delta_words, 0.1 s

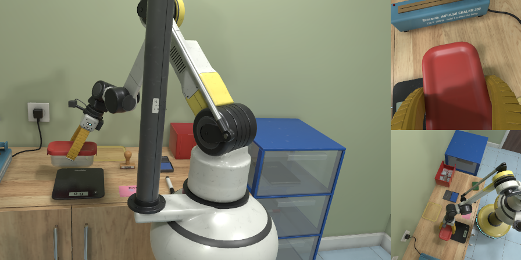R -399 555 1178, -44 89 -10, -25 -1 97, 94. Camera 1378, 4 34 94, 99 -11 0

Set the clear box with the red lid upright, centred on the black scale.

R right 27 down 8 near 33 tipright 1 close 6
